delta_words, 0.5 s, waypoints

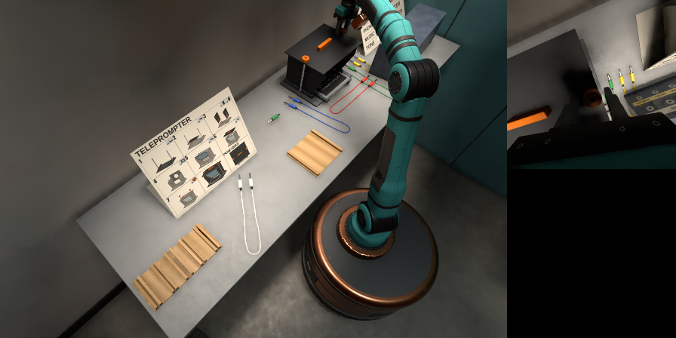R 401 847 1289, 0 100 0, 77 0 63, 46. Base. Camera 1058, 0 84 54, 100 0 0

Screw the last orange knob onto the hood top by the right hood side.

R right 1 up 1 ccw 71 close 3 B500500500
